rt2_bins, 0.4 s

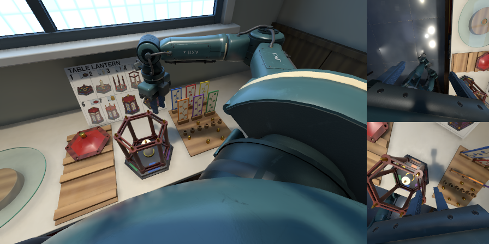R 419 -309 1003, 1 0 -100, 19 -98 0, 30. L 299 332 1199, -1 0 -100, 70 -71 0, 110. Base. Head -49 48. Camera 81 -60 1372, 44 -51 -74, -76 -66 0

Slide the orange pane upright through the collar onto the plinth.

0 131 94 125 128 128 183 186 128 128 128 128 128 128 0 128 128 128 128 128
